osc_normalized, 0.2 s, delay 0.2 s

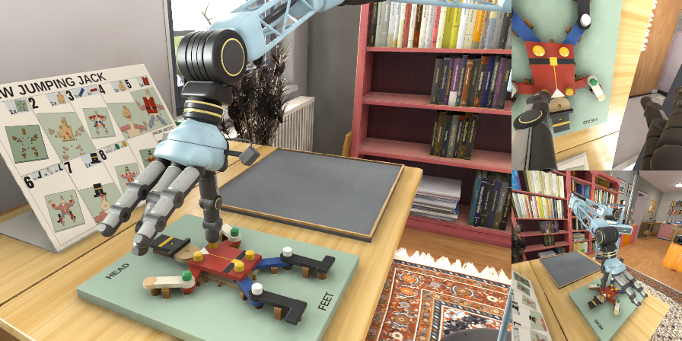R 892 16 109, 27 28 -92, 63 67 39, 152, tips 0 -93 176, 30 125 157, 0 90 178, -30 124 157. Base. Camera 931 579 421, -25 -90 -35, -96 28 -1

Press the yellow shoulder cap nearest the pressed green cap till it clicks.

[0.032, 0.028, 0.131, -0.081, 0.076, -0.004, -1.00, 0.000, 0.000, 0.000, 0.000, 0.000, 0.000, 0.000, 0.000, 0.000, 0.000, 0.000, 0.000, 0.000, 0.000, 0.001]
